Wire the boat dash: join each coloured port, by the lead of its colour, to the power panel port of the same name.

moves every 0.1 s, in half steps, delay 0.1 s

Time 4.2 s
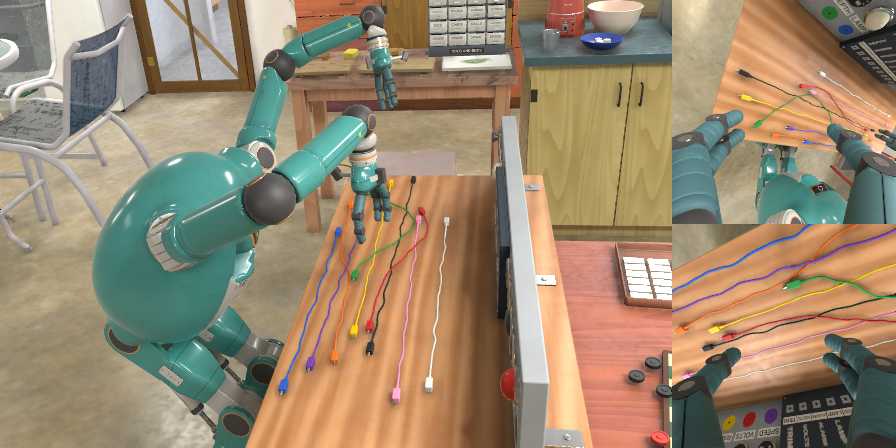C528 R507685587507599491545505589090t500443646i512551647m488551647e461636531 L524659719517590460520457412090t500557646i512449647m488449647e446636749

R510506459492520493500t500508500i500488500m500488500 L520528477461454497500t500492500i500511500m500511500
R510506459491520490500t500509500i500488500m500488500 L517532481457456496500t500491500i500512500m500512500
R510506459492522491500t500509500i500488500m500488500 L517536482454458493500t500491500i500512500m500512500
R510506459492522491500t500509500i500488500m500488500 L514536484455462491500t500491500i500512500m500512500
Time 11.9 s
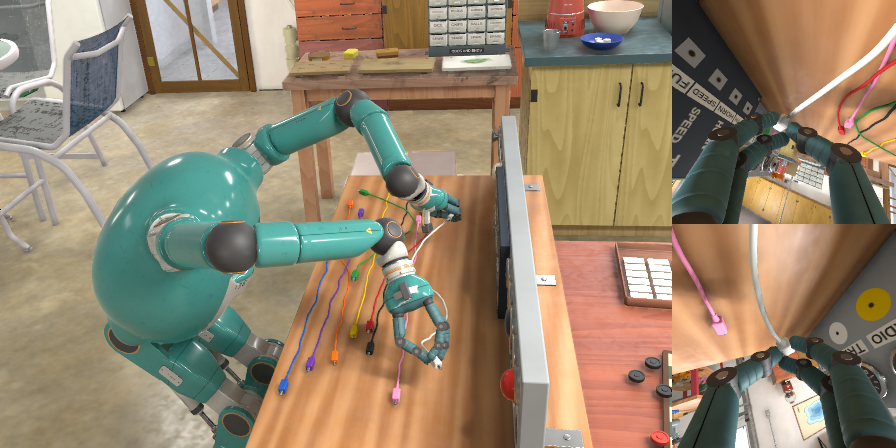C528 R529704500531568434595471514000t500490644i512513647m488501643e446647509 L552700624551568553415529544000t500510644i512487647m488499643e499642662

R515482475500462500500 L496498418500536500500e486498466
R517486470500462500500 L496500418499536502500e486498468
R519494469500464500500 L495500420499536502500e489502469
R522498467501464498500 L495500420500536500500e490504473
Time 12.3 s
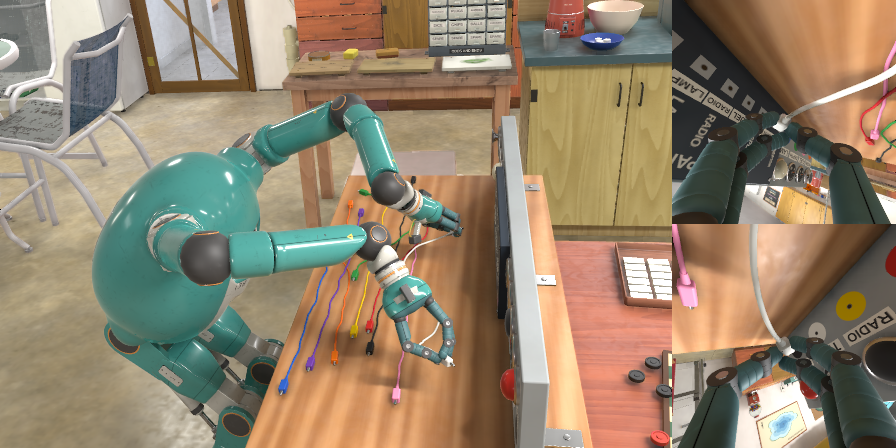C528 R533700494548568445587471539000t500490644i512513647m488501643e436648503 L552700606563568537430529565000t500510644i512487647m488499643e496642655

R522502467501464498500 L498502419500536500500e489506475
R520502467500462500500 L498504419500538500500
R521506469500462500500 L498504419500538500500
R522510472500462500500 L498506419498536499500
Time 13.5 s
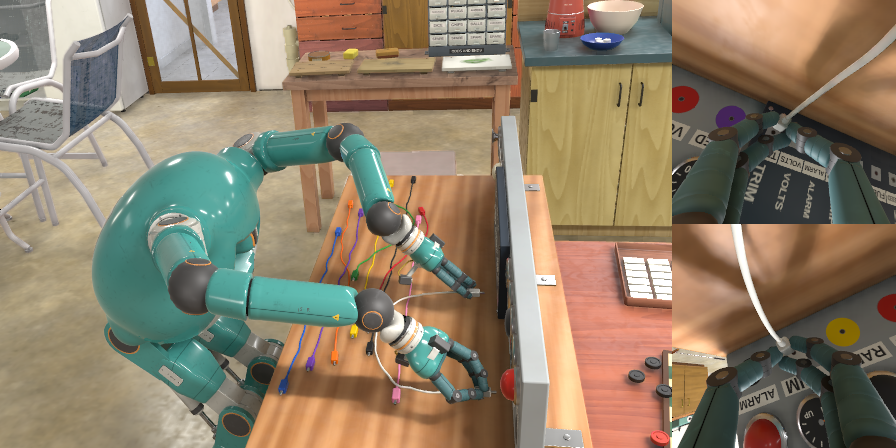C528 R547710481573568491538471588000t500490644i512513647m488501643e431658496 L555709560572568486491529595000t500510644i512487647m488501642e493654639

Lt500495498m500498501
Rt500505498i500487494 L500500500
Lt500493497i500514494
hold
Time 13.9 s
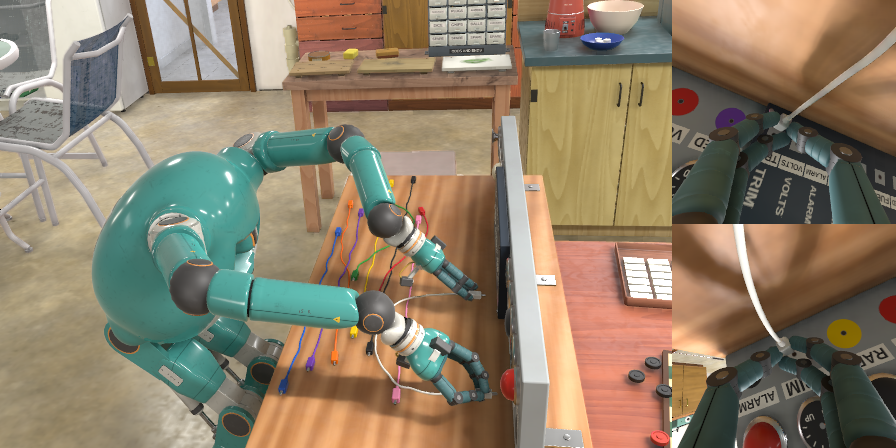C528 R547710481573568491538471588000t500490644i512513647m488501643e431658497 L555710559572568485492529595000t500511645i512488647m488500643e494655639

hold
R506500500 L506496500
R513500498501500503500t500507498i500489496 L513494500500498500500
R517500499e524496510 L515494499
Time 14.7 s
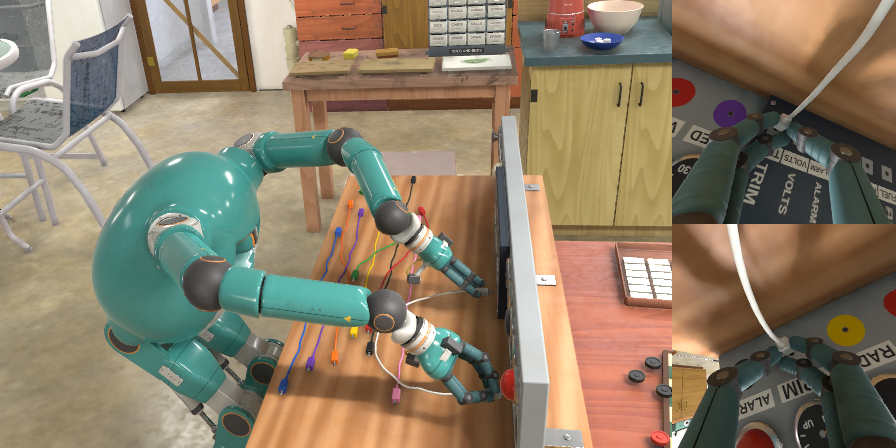C528 R551710481571570492539471587001t500489645i512513647m488501643e436658499 L559708559572568486491529595000t500511645i512488647m488500643e493657638

R515500499 L515500499
R511500498 L513500498
R509502499 L507500498
R507502498 L509500499t500491497i500514494m500501500
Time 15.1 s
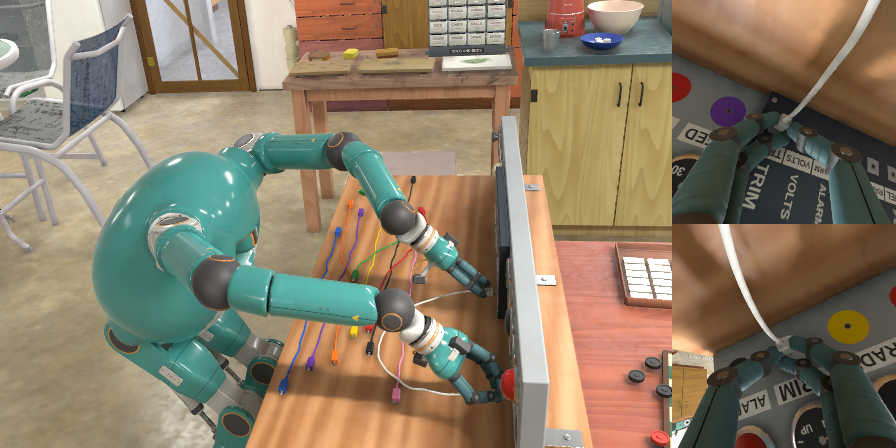C528 R554710480571570491539471587000t500489645i512513647m488501643e440659500 L562708559572568487490529595000t500511645i512488647m488500643e493659636

R509502499t500510496i500486494m500498499 L511502499t500489495i500516493m500502499
R513502500t500512494i500485493m500496498 L513502500t500487494i500518492m500504498
R515502501t500515493i500483493m500495498 L515504501t500485493i500519491m500505497
R515502501t500517492i500482492m500494497 L516504501t500483492i500521490m500506497
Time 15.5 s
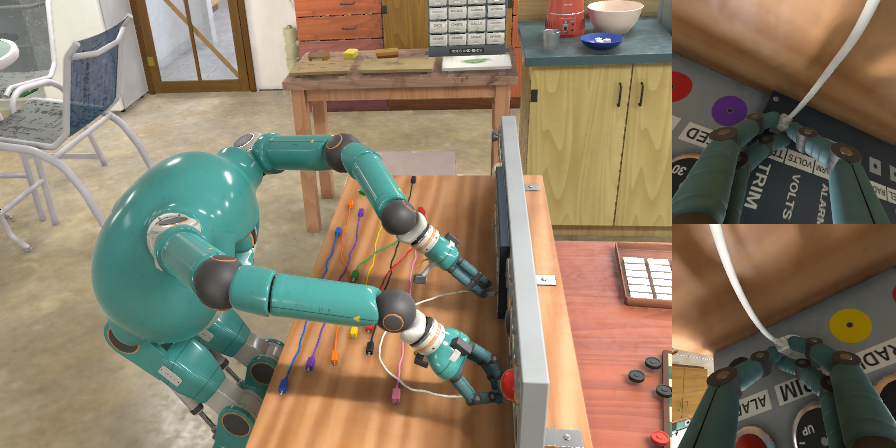C528 R555710480571570491540472587000t500489645i512512646m488499643e441660501 L562708559572568486490529595000t500511644i512488647m488501643e492660635

R516504501t500519491i500481492m500493497 L519506500t500482491i500523489m500507496
R519504500t500520490i500480491m500493496 L521506501
R523506501 L521506501
R522506503m500495497 L523506501
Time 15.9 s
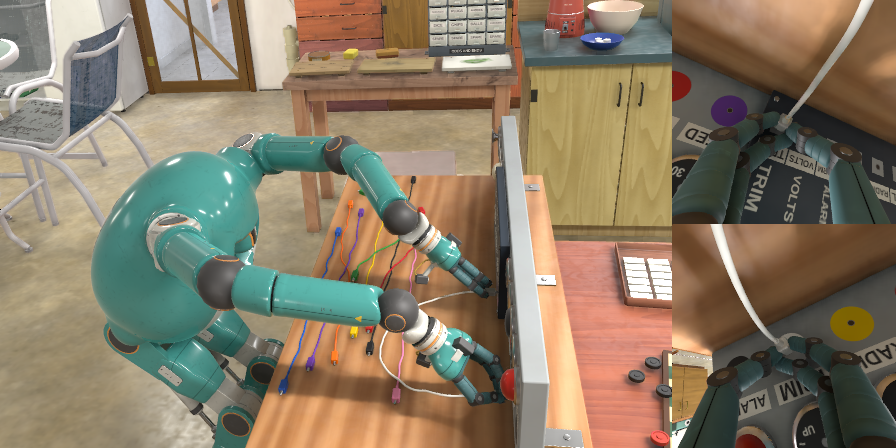C528 R555710480570570491540472587000t500490645i512512646m488497642e442660501 L563708558572568486490529595000t500510644i512488647m488503642e492661634

R522506503 L525506502
R522506503t500521489i500482493 L525508502
Lt500481490i500520491
hold
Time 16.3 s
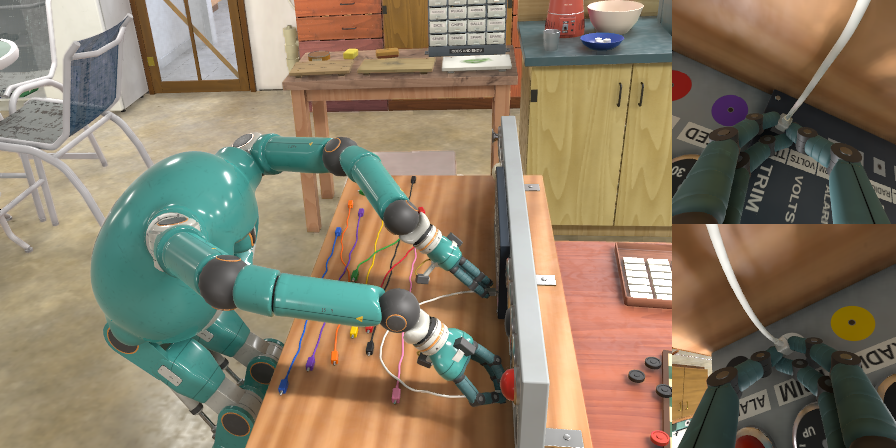C528 R556710479570571491540472587000t500490644i512512646m488497641e443661502 L563708558572569486490529595000t500510644i512488647m488503641e492662634

hold
R522506503
R524506504 L526508505
R525508507
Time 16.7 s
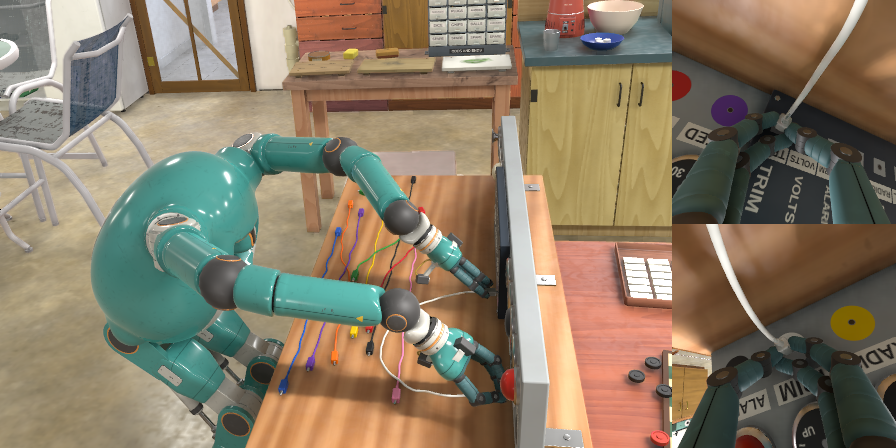C528 R556710479570571491540472587000t500490644i512512646m488497641e443661502 L563708558572568486490529595000t500509643i512487647m488503641e492662634

L528508505
hold
R520508505 L527508507
R519506506
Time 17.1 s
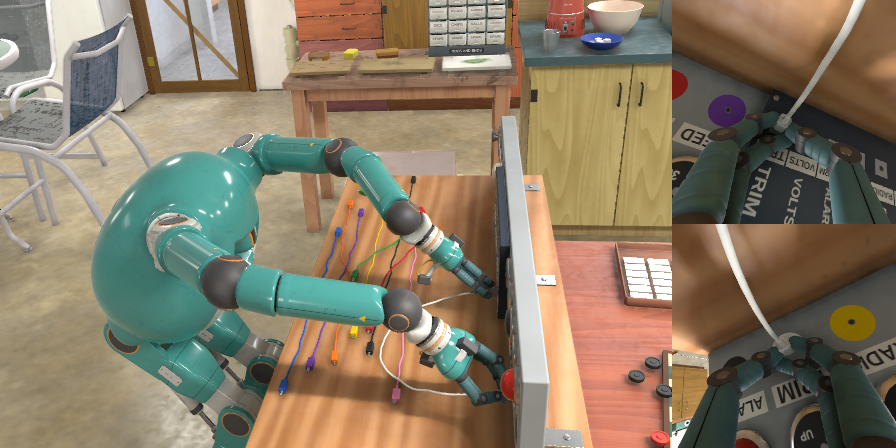C528 R557711480570570491540472587000t500491644i512513646m488497642e444661502 L564708558572569486490529595000t500509643i512487647m488503641e492662634

hold
hold
R511502504t500510496i500490497m500497499 L512502502t500490496i500511496m500503499
R504500501t500499500i500499500m500499500 L504498501t500501500i500501500m500501500
R499498502t500499500i500501500m500502500 L499496502t500501500i500499500m500498500
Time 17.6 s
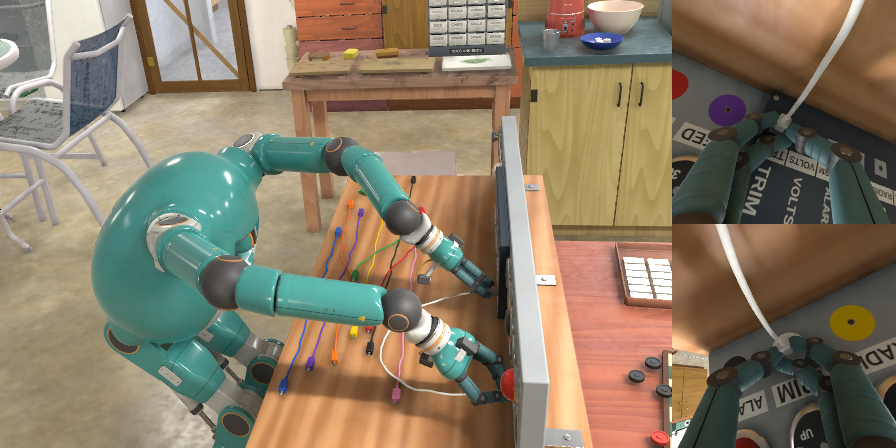C528 R557710480570570491540472587000t500490644i512513647m488497642e444661502 L564708559572568486490529595000t500509643i512487647m488503642e492662634

R495494502t500498500i500503500m500503500 L495492502t500502500i500498500m500497500
R490488503t500497500i500504500m500504500 L487486506t500503500i500497500m500496500
R483478507500502500500t500494500i500506500m500513502 L481476513500498500500t500507500i500495499m500488502e501466515
R471466516500512500500t500493500i500504499m500515503 L473468531500484500500t500506501m500485504
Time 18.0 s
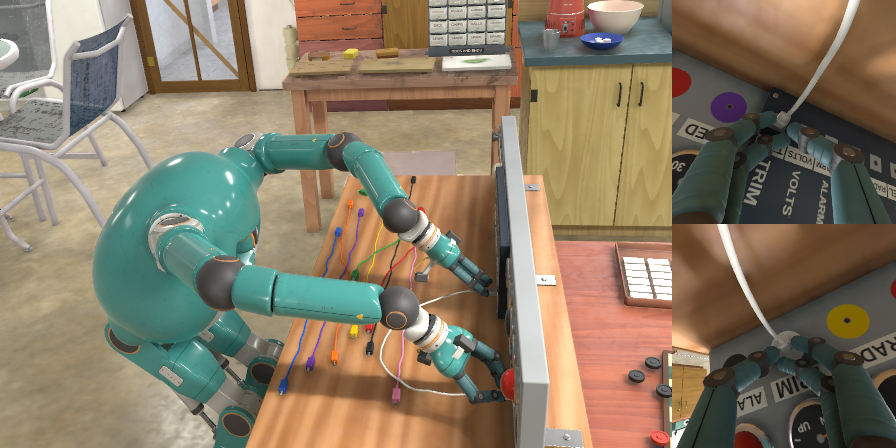C528 R555709480571570491540471587004t500486645i512516647m488500642e441660501 L562706559572568487490529595004t500513644i512483648m488500642e493659636

R461462522500522500500t500496501i500501500m500514504e461454495 L464464549500470500500i500498499m500486504
R457466532500528500500m500510503 L466470562500464500500i500500499m500490503
R455474540502532501500 L472480571500464500500t500502501i500501500
R457482545502532501500 L477488574500462500500m500497501
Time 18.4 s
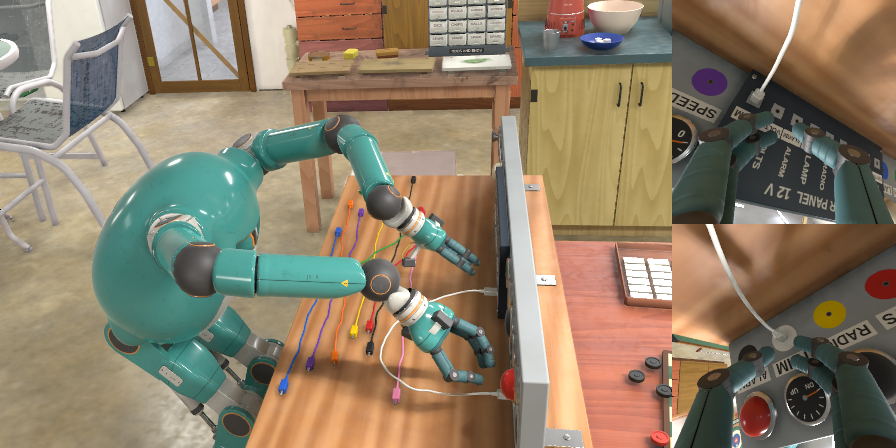C528 R547701486569570479553472580018t500481645i512518647m488515646e433651500 L555699571573568502470530591018t500518645i512481646m488485646e492650640

R459486545500532500500m500502501 L479492575502462501500
R459490547500532500500t500499500 L481494574502462501500m500499500e500478519
R460494550500532500500e502496501 L483494575500462500500m500499500e500478519
R462496550500532500500 L485496575500462500500e505484523
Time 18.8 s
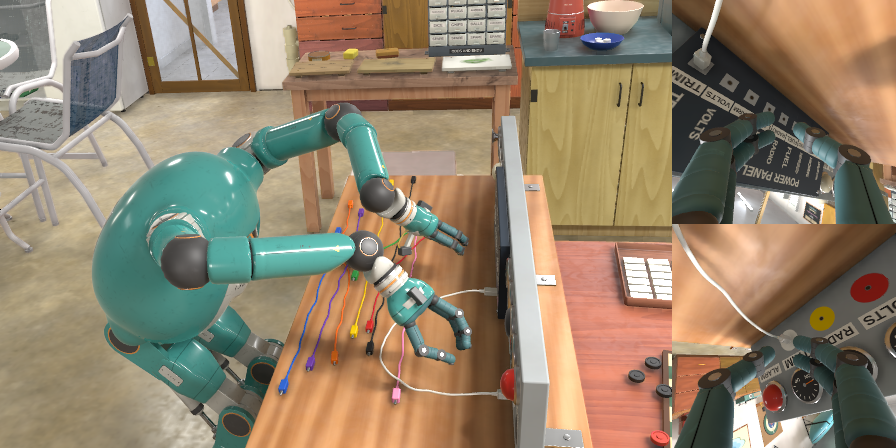C528 R537698496562570463570471565019t500481646i512518647m488518647e429647500 L550698587570568522446530579020t500519645i512482647m488483646e493644645

R462500550500532500500 L485500575502462501500e506490525
R463498553500532500500 L487502576502464501500e508492526
R463502553499532502500 L487500576500464500500e509492529
R465502554500530500500 L489500576500462500500e509494529
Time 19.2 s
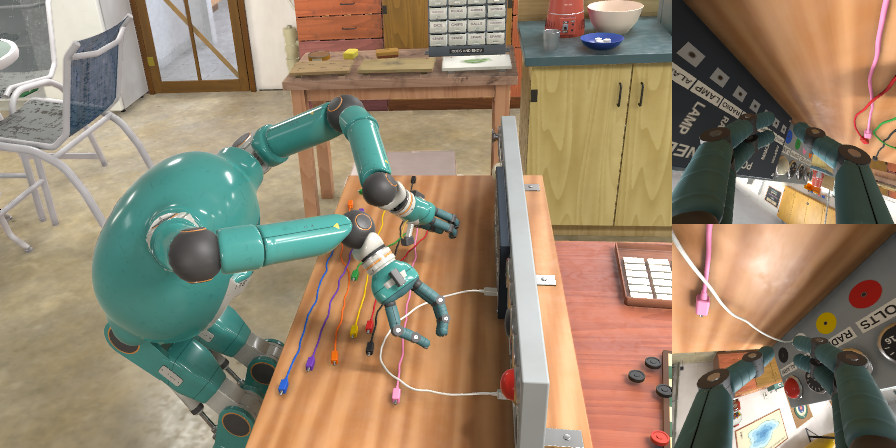C528 R529697507552569449584471546020t500480646i512518647m488518647e432645502 L547697605561568540427529561020t500519645i512482647m488482646e495641651

R464504555500530500500 L491502577500462500500e511496529
R465504554502532501500 L491504577500462500500e511496531
R467504554502532501500 L491504577500462500500
R467506554499532502500 L491504575502464501500
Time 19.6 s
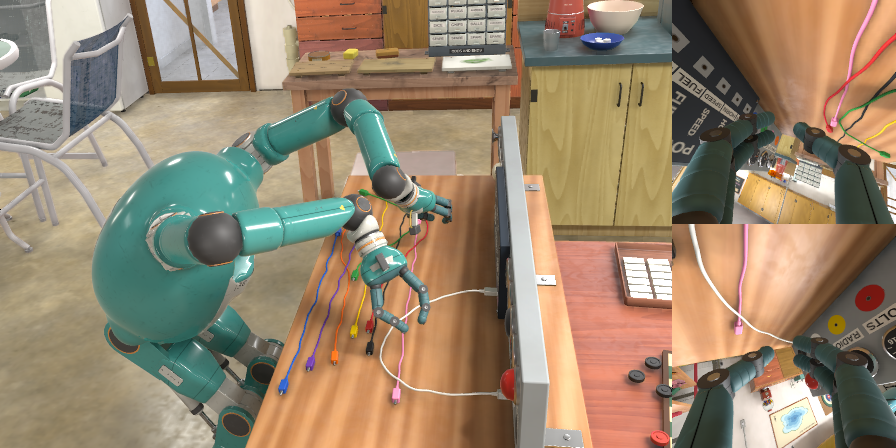C528 R521698518539569439592471526020t500480646i512518647m488518647e440641507 L545698622547568556412530538020t500519645i512482647m488482646e497640658

R467506554499532502500 L493506576502464501500
R467508554500530500500 L492508578500462500500
R469508555500530500500e541488546 L492508578500462500500e505492535
R469510555500532500500e541482552 L492508578500464500500e498486531
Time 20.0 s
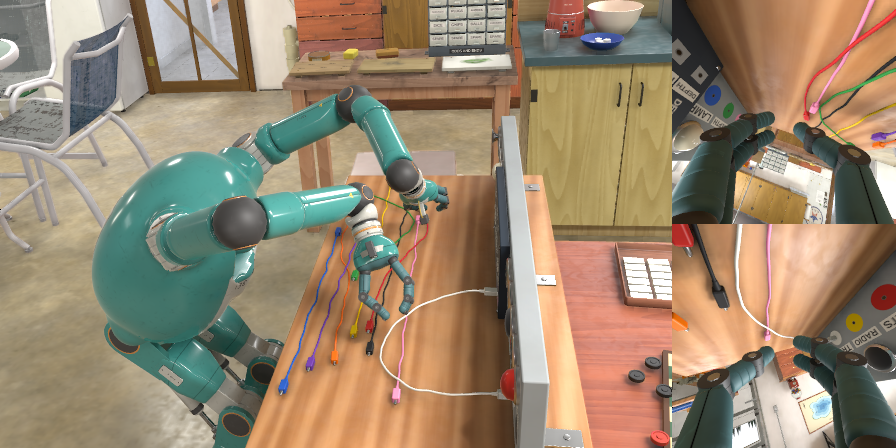C528 R513699530524569431596471504020t500480646i512518647m488518647e449639516 L543699639529568567405529512020t500519645i512482647m488482646e500641667

R469514553500532500500e539488552 L493508576501464498500e502494537
R469518553500532500500e539498547 L493514576500462500500e509506541
R470522551500532500500 L495518576500462500500
R473530548500530500500 L496524575500464500500
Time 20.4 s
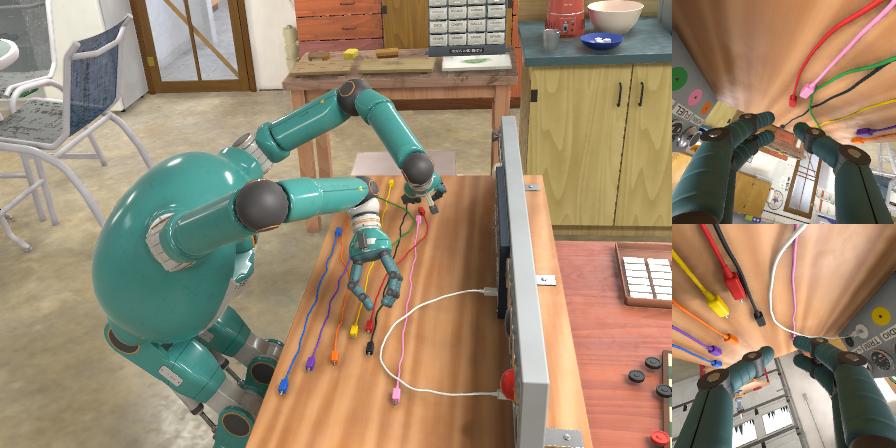C528 R506703542507568427594471481020t500480646i512518647m488518647e458637527 L541702656510568572406530485020t500519645i512482647m488482646e500639675

R477536543500530500500e534510543 L496530568500466500500
R484540528500528500500e529512538 L496536554502468501500
R492536516500522500500e523516525 L498538535502474501500
R497524508500512500500 L501526517500486500500
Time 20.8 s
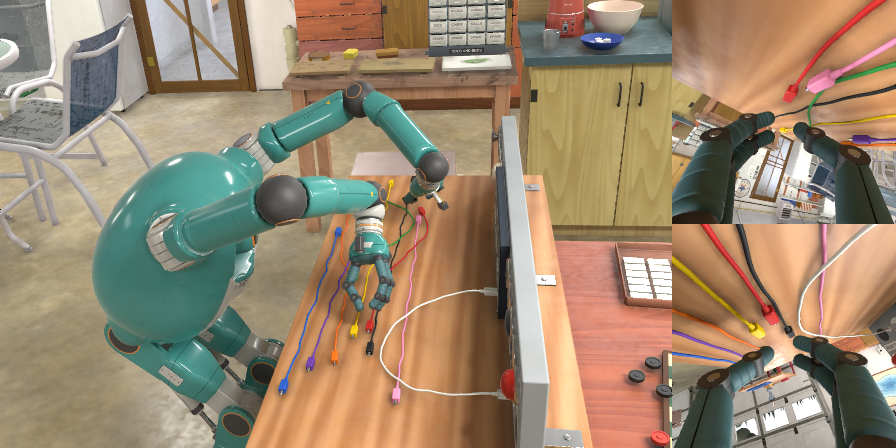C528 R501710550491568427588470462020t500480646i512518647m488518647e466639536 L540709670491568573412529462020t500519645i512482647m488482646e503643684

R499510502
L500500500500498500500
R500500500502500501500
hold
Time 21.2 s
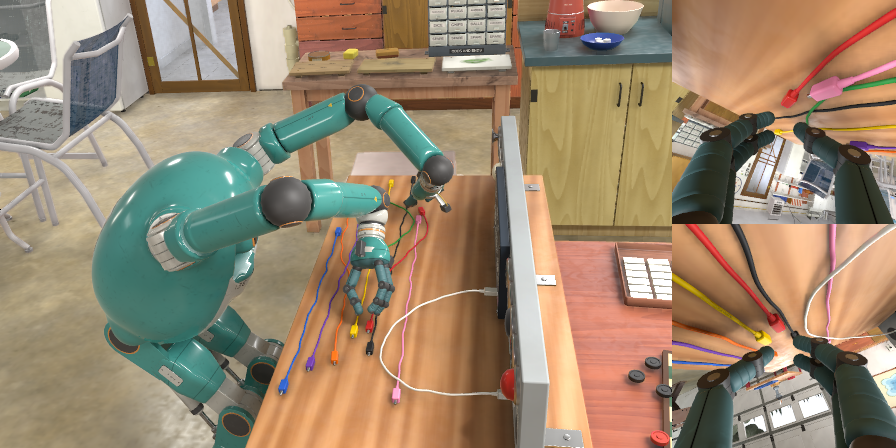C528 R500713550489568428586470459020t500480646i512518647m488518647e468641537 L540711671487568572414529458020t500519645i512482647m488482646e504646684

hold
R500516500500502500500e503496510 L500516500
R500532500e507496517 L499534502
R500534500e508504513 L501538503
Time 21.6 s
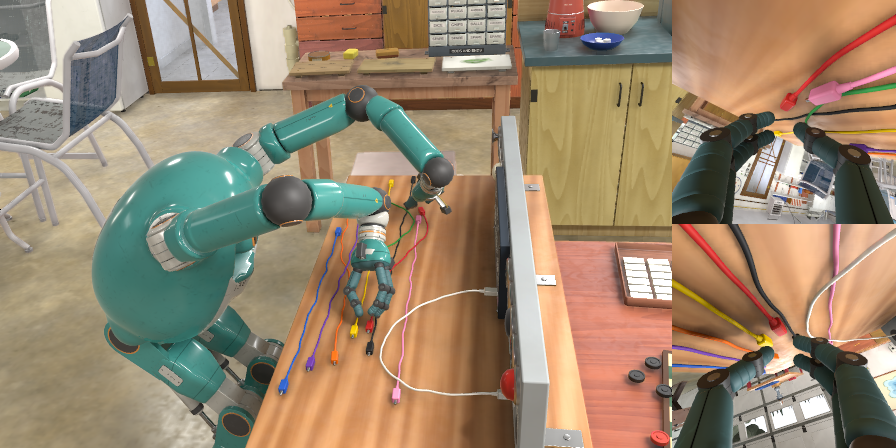C528 R500715550488568428586471458020t500480646i512518647m488518647e468641538 L540714671488568572414529458020t500519645i512482647m488482646e504646684

R500528500e508510507 L501530503
R500516500 L500514500
hold
R500502500500502500500
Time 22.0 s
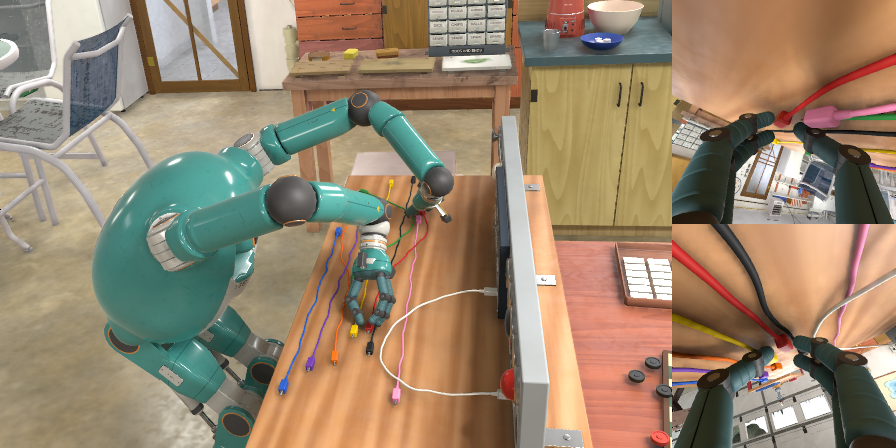C528 R501720551488568428586471458020t500481645i512518647m488518647e469642540 L540719672488568572414529458020t500519645i512482647m488482646e506649684

hold
hold
R500502500t500504500i500495500m500495500 L500504500t500496500i500505500m500504500
R500504500t500505500i500494500m500494500 L500506500t500495500m500505500
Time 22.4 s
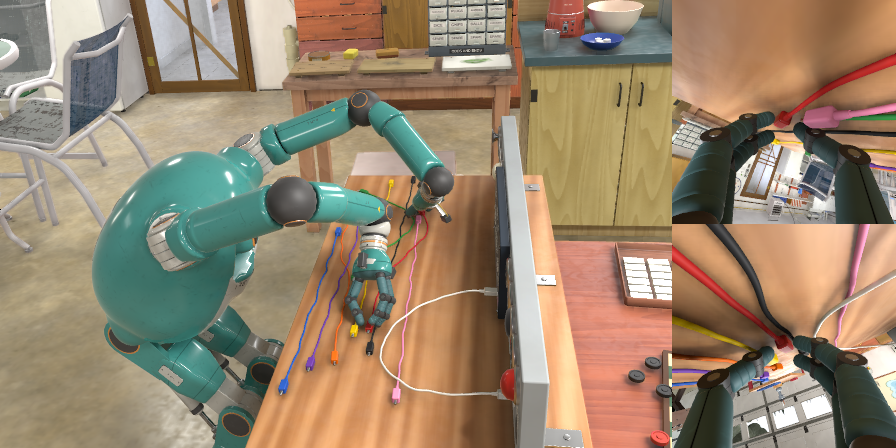C528 R501720551487568428586471457020t500481645i512518647m488518647e470642540 L540719672488568572414529458020t500519645i512482647m488482646e506650684

Rt500505500i500494500 Li500506500
Rt500505500i500494499m500494499 Lt500496500i500506500m500505500
R500502500t500505500i500493499m500494499 Lt500496500i500506499m500505500
Rt500499500i500498499m500495500 Lt500498500i500501499m500505500
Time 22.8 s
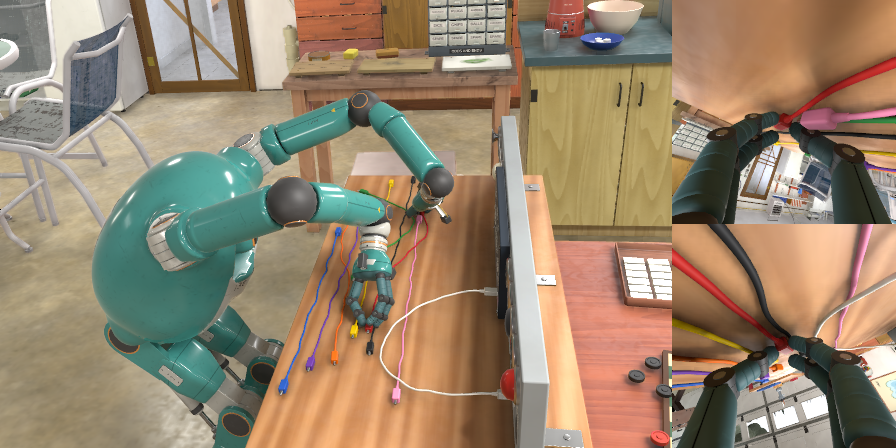C528 R501720551487568428585471457008t500486646i512513647m488511647e470643540 L540719671487568572414529458009t500514645i512487647m488488647e506650684

R500502500t500499500m500495500 Lt500501500m500505500
Rm500496500 L500504500m500505500
Rm500495500 Lt500499500i500502500m500501500
Rm500495500 Lt500491497i500509497m500505497
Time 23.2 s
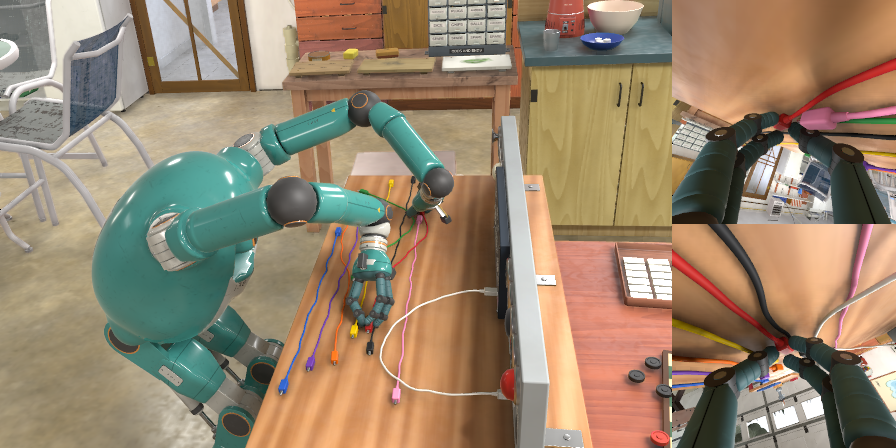C528 R500720551487568428585471457006t500486645i512513647m488506646e470643540 L540719671488568572414529458006t500513645i512486647m488493647e506650684

Rm500495500 Lt500483492i500515494m500511494
Rt500505498i500495498m500496498 Lt500478489i500520491m500515492
Rt500515494i500488496m500490495 Li500521490m500512494
Rt500522489i500482492m500484491 Lt500483491i500522490m500509496
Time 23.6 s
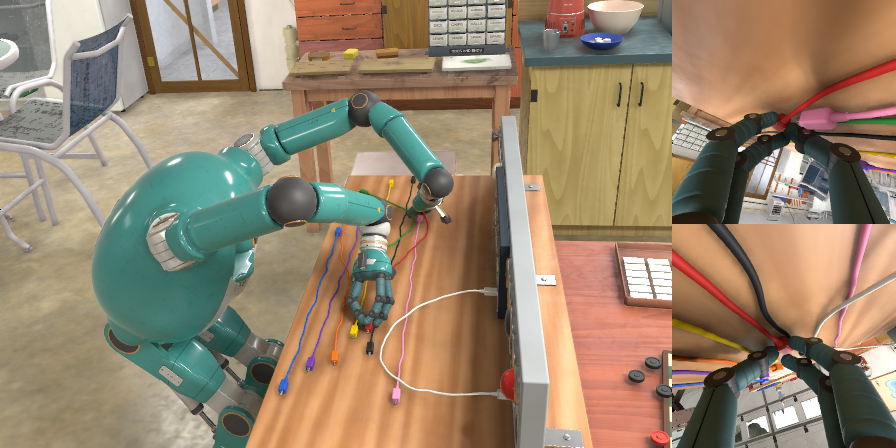C528 R501720551487568428585471457004t500486645i512512647m488503647e470643540 L540720671488568572414529458000t500508644i512486647m488501642e506650684

Rt500523488i500481491m500484491
R501500498500498500500t500519490i500481492m500489494 L502498501500502500500i500523490
R501496498500496500500 L501494498500506500500t500483491
R501486498500490500500 L501480492500512500500t500484492i500522490m500506496
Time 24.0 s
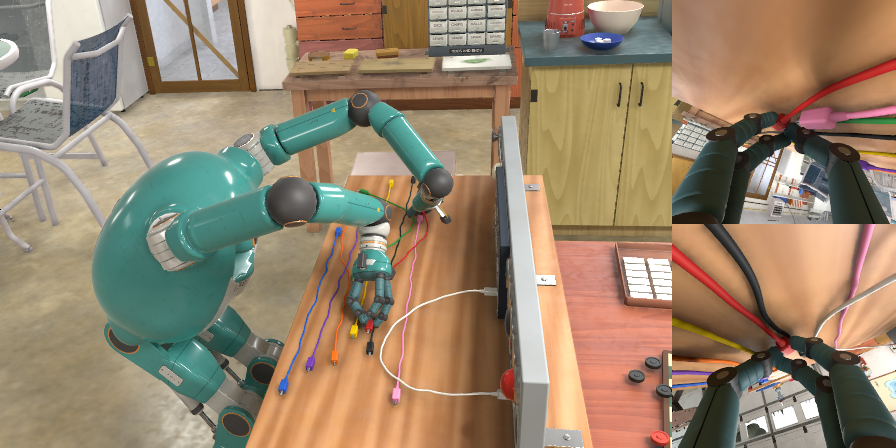C528 R500720550488568428586471458000t500491644i512513647m488496643e470643540 L540719671489568573414530459000t500508644i512486647m488502643e506650684

R503470497500480500500t500512494i500485494m500496498 L500454481500524500500t500490496i500518493m500502499
R506458494500472500500t500507497i500489496m500499500 L501438466500532500500t500495498i500514495m500498501
R510452491500468500500 L501440454500536500500e481458483
R515454488500468500500 L502450444499538502500e480460472
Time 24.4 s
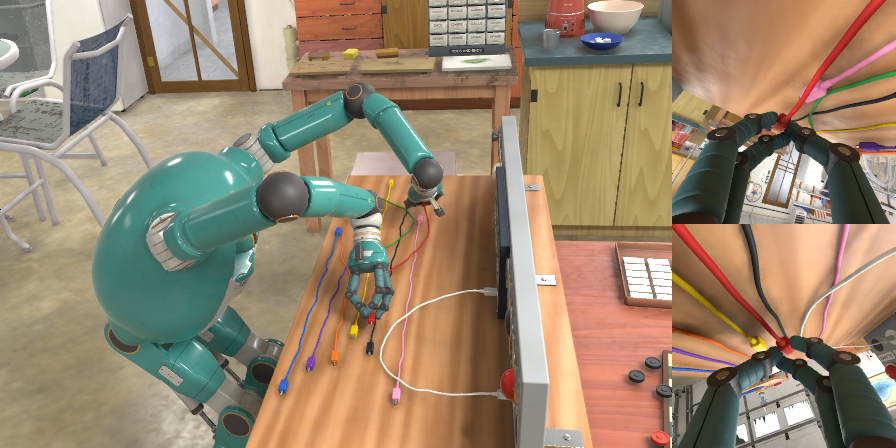C528 R502713549500568427592471473000t500490644i512513647m488497644e466639538 L540709666503568573408530476000t500509644i512486647m488500643e503644683

R520460486500470500500 L507460437499538502500e485472470
R525464483500470500500 L506470432500538500500e488482466
R530468481500468500500 L506478428500538500500e490488463
R533476477498468499500 L506484428500536500500e490490463
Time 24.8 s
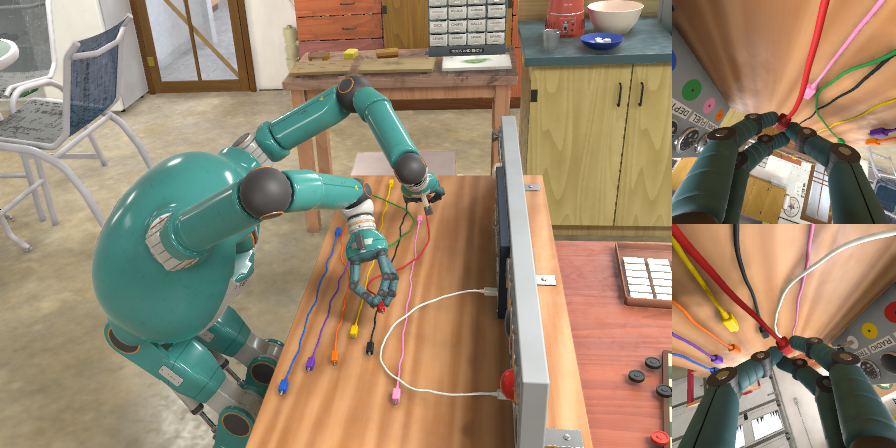C528 R507705546517569429596471495000t500490644i512513647m488498644e460633532 L542701652524568569405529504000t500510644i512486647m488500643e500638677

R537482477498468499500 L509488425500536500500e490492463
R537488477500468500500e478512461 L508494427500538500500e491496463
R538492475500468500500e478526452 L508498427500538500500e492498468
R539496473500468500500e479532451 L506498426500538500500e492500468
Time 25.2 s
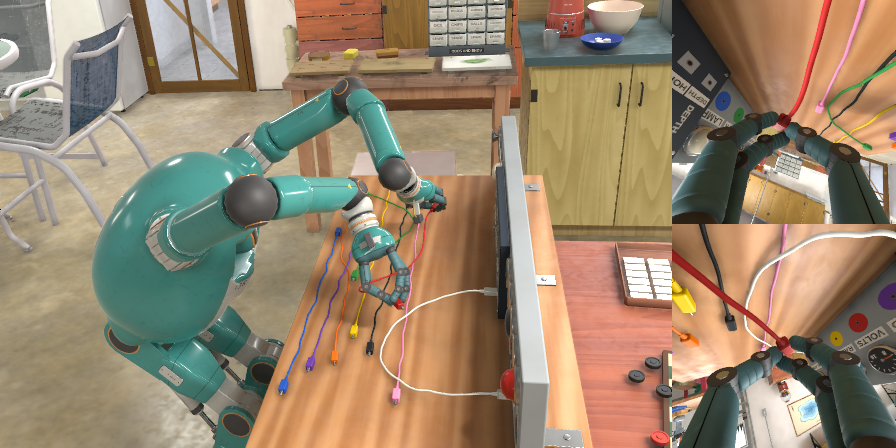C528 R516701541534568435594471518000t500490644i512513647m488498644e454633525 L544699635542568560409529530000t500510644i512486647m488500643e498636669

R541498472501468498500e478530454 L508500427499536502500e491500470
R541498472501468498500 L509500425499538502500
R541500474500470500500 L509500425498538499500
R541500474500470500500 L508502427498538499500
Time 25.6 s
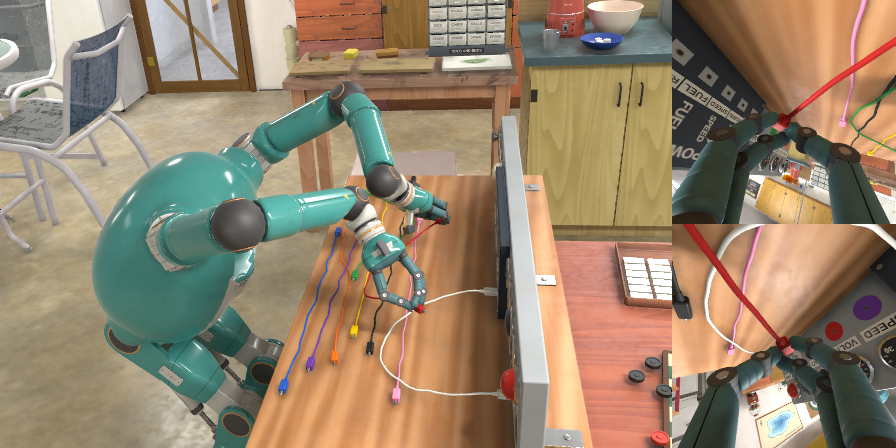C528 R525701535548568445587471540000t500490644i512513647m488498644e449640515 L546699618557568546422529555000t500510644i512486647m488500643e496636661

R541500474500468500500 L508502427500538500500
R541502474500468500500 L508502427500538500500
R541504474500468500500 L508504427500538500500e493504477
R543504474501468498500 L512504428499536502500e494506479
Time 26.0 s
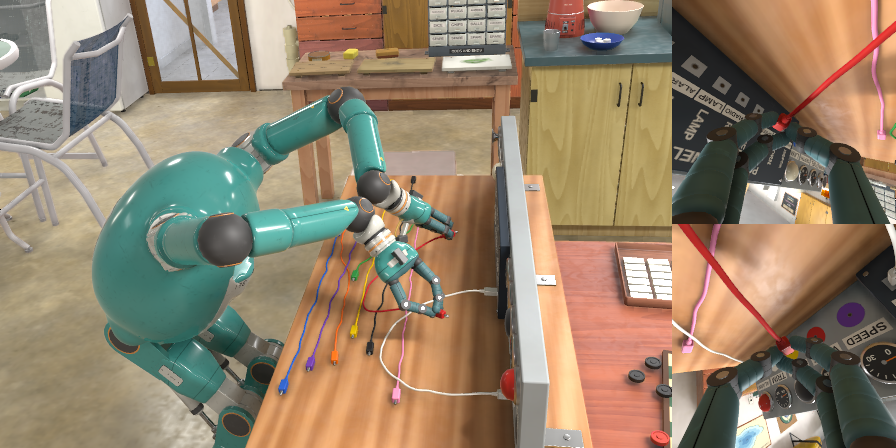C528 R534701530559569458575471559000t500490644i512513647m488498644e443643509 L548699602568568528440529575000t500510644i512487647m488500643e495638656

R543506474501468498500 L513504426499538502500e498510482
R540510476500468500500 L512510428500538500500
R539514478500468500500 L514512427500538500500
R539518479500468500500 L518516430498538499500
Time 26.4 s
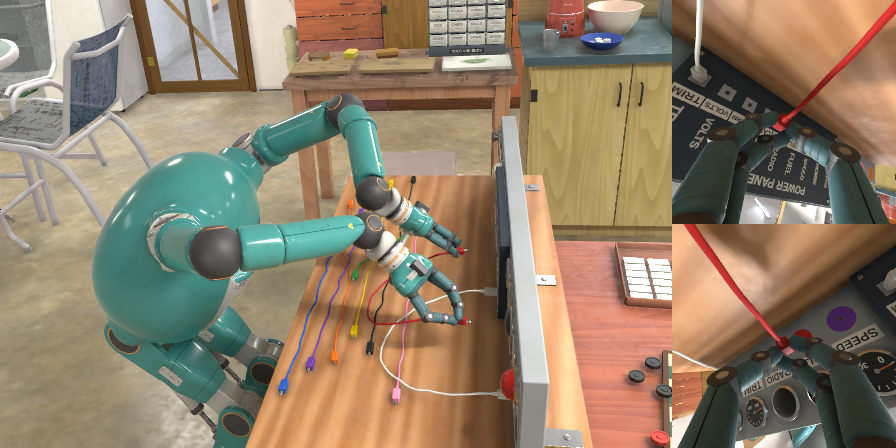C528 R543703525568568474559471576000t500490644i512513647m488498644e440647505 L550700585573568508463529589000t500510644i512487647m488500643e494640652

R538524481500468500500 L521524433498538499500i500515494m500501500
R535528484500470500500e505512498 L522530442500534500500t500491496i500517492m500503498
R525528489499480497500e510510501 L521532463499524502500t500488495i500518492m500505498
R516520495499488497500 L515530480499516502500t500493497i500515493m500501499
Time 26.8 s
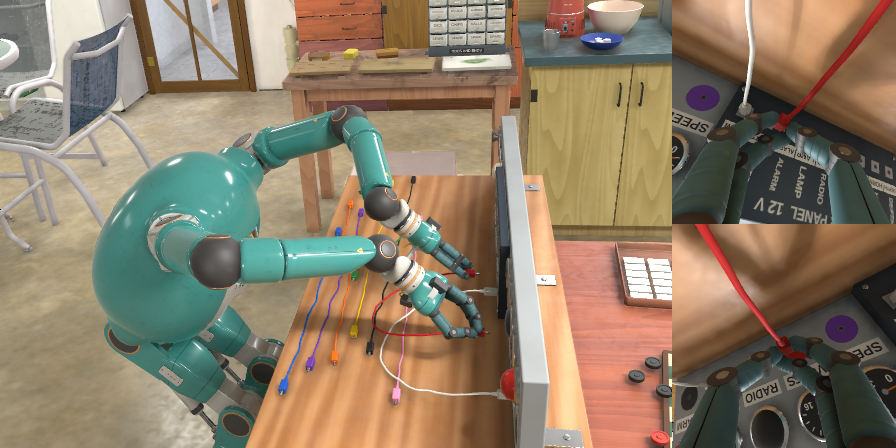C528 R551708521572568489541471587000t500490644i512513647m488498644e440650503 L555706571572568489487529595000t500510644i512487647m488500643e496647648

R507512498 L509516492t500494498i500514494m500499500
R503504499
hold
hold
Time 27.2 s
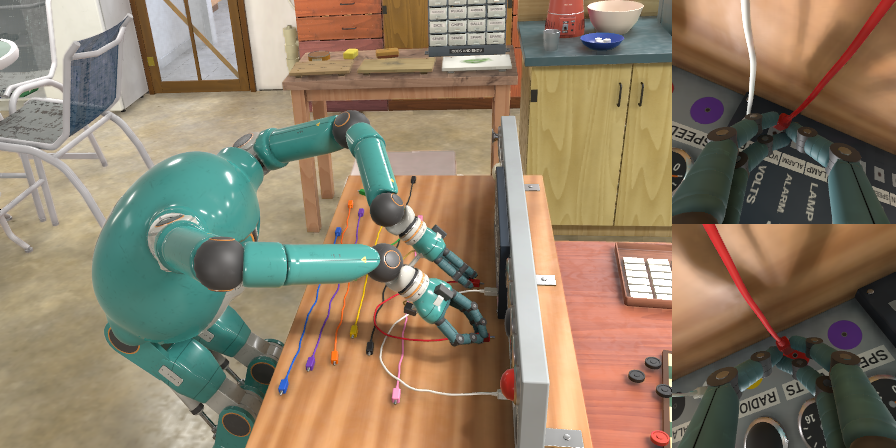C528 R553711521573568492537471588000t500490644i512513647m488498644e441652503 L556709569572568486492529595000t500511645i512487647m488500643e497650648

hold
hold
R511498499501500503500 L511498499499496497500
R522496499501500504500 L521496501499492496500
R528496499501500504500 L525496500499490497500e493506478
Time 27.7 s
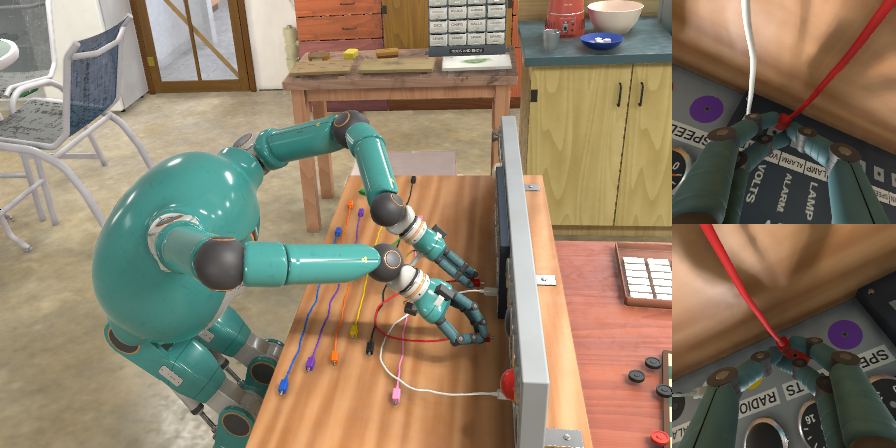C528 R554711521572568492538471588000t500490644i512513647m488498644e442652504 L557708569572568486491529595000t500511645i512487647m488500643e497651648

R527496496 L524496498499492497500
R520498496 L520496496
R516500497 L516502497
R513502500 L511502498
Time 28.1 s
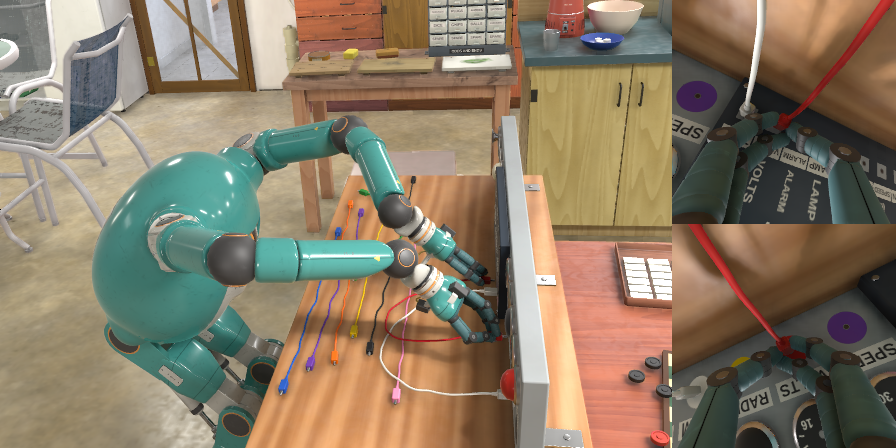C528 R559710520571570492538471588000t500490644i512513647m488498644e447652507 L562708569574566490486530594000t500511645i512487647m488500643e496652644

R509502499 L508502501
R507500498 L508500501t500492497m500501500
R509500499t500511495i500488495m500496498 L511502499t500489495i500515493m500503499
R511502499t500513494i500486495m500495497 L513502500t500487494i500517492m500504498
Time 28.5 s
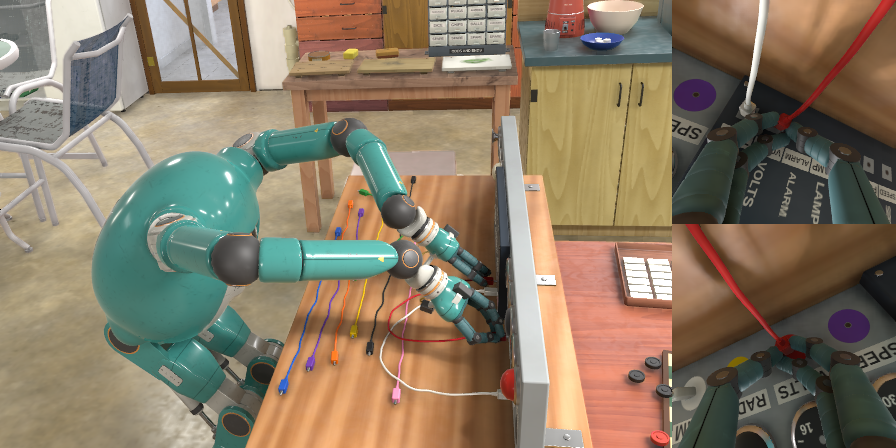C528 R561710520571570492538471588000t500490644i512513647m488498644e448653508 L564708569574566490486530594000t500511645i512488647m488500643e496654644

R513502500t500515493i500484494m500493496 L515502501t500485493i500519491m500506497
R515502501t500517491i500483493m500492495 L515502499t500483492i500520491m500506497
R515504499t500519490i500481492m500490495 L517504499t500481490i500522489m500507496
R516506497t500520489i500480491m500490494 L519504500
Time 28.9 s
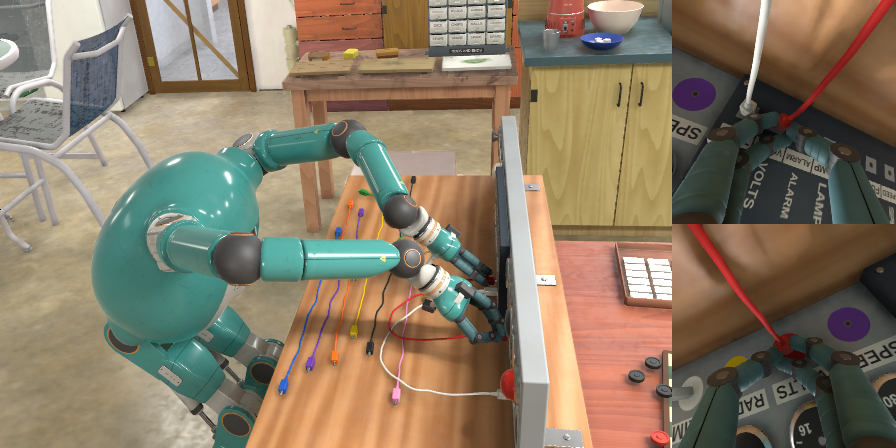C528 R562710520571570492538471588000t500491644i512513647m488497644e449653508 L565708569574567490486530594000t500510645i512488646m488502642e496654643

R518506498t500519490 L519506500
R520506496500500500500 L522506499t500482491i500522490
R522506497 L525506500
R522506497 L527506501t500480489i500519492
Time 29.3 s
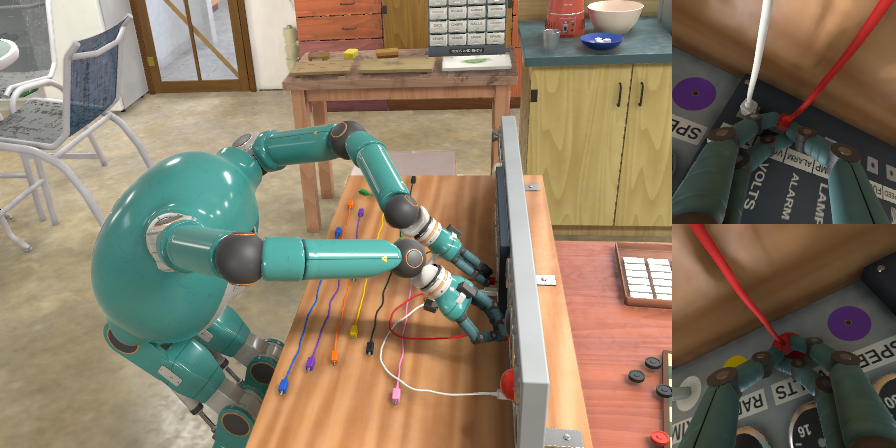C528 R562710520571570492539471588000t500491643i512513647m488496643e450653509 L565708568574567490486530594000t500510644i512488646m488503642e496655643

R522506499 L527508501
R522506499
hold
hold
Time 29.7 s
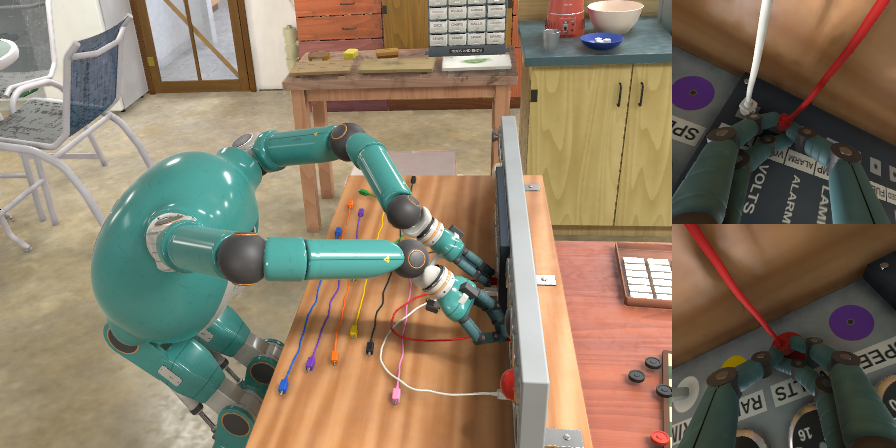C528 R563710519570571492539472588000t500491643i512512647m488496643e451654510 L566708568574567490486530594000t500510644i512488646m488503641e496656642

R513502500t500510496i500490497m500495498 L513502500t500489496i500510497m500503499
R504498501t500501500i500499500m500499500 L504498501t500500501i500501500m500501500
R499496502t500499500i500501500m500502500e492492497 L499496502t500502500i500499500m500498500
R495494502t500498500i500503500m500503500e492492497 L495494502t500502500i500498500m500497500
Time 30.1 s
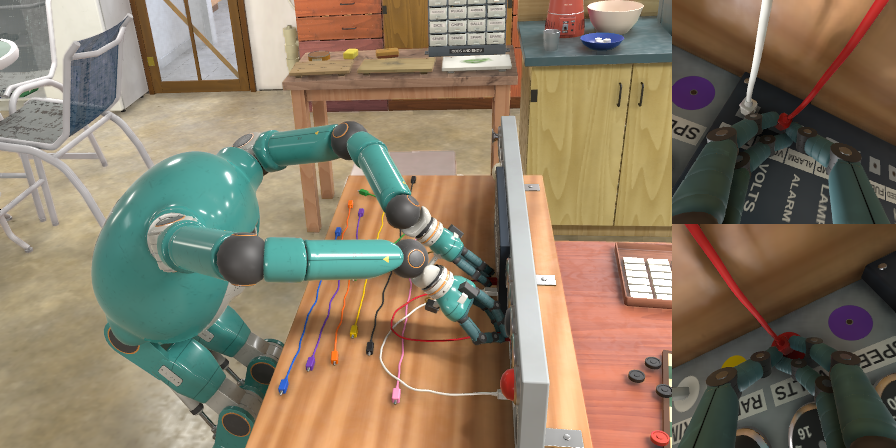C528 R563710520570570492538472588000t500489644i512513647m488496644e450653509 L566708569574567490486530594000t500511645i512487647m488503642e496655643

R489486502t500497499i500504499m500504499e489488496 L490486505t500503499i500497499m500496500
R482476502500502500500t500493500i500506499m500512501 L482476511500498500500t500506500i500495499m500488502
R472468501500514500500t500492500i500504499m500517502 L469466528500486500500i500495499m500485503
R466466499500528500500t500496501i500501500m500516503 L460466543500472500500t500504501i500497500m500486504
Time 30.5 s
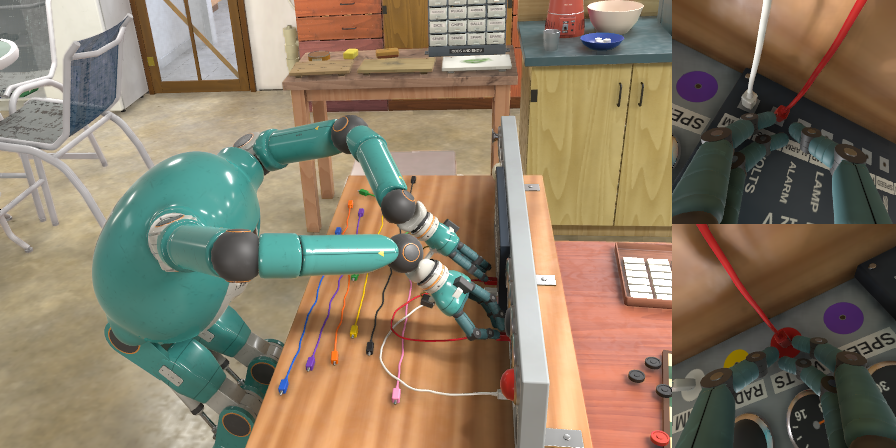C528 R560706520571570491540472587009t500484644i512518646m488503643e448651508 L563704571574566491484530594009t500515644i512483646m488496643e496652645

R461468495500536500500 L460470556500466500500t500502501i500500501m500490503e488458511
R458474492500538500500t500500501m500506501 L465478564500466500500i500502500m500494502e489460513
R457480490500536500500m500503501 L470486568500464500500t500501500
R456486487500536500500 L474492571499464502500
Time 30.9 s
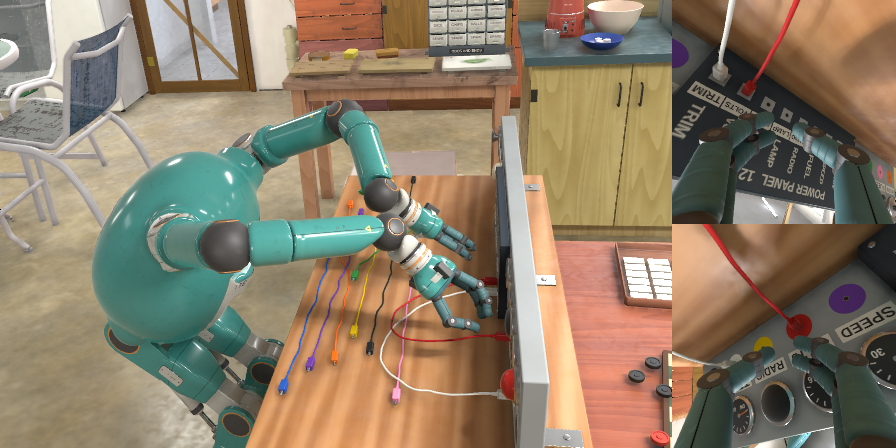C528 R551700518566570473561471574019t500481645i512518647m488517646e444646508 L555698584574566509462530587019t500518645i512481647m488484646e494643648

R455490485500538500500 L474496571499464502500
R455494483500536500500 L477496573502464501500m500499500
R456496481500536500500 L480498571502464501500
R457500479499536502500 L479500573500466500500e501484522
